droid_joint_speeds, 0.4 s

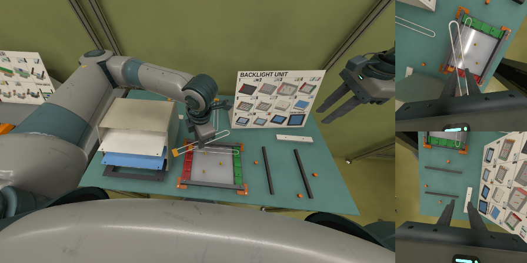R joints 123 72 -115 120 -79 91 -44, 475 -420 267, 0 0 -100, 100 0 0, 40. L joints 83 18 -87 134 85 -95 -125, 378 23 157, 0 -1 -100, -87 -50 0, 26. Torso joints 775. Base. Head 6 57. Camera 125 5 637, 54 6 -84, 10 -100 0

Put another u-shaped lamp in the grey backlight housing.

[0.00, 0.00, 0.00, 0.00, 0.00, 0.00, 0.00, 0.69, -0.24, -0.31, -0.38, -0.09, -0.44, 0.12, -0.64, 0.84, 0.000, 0.000, 0.000, 0.000, 0.00, 0.00]
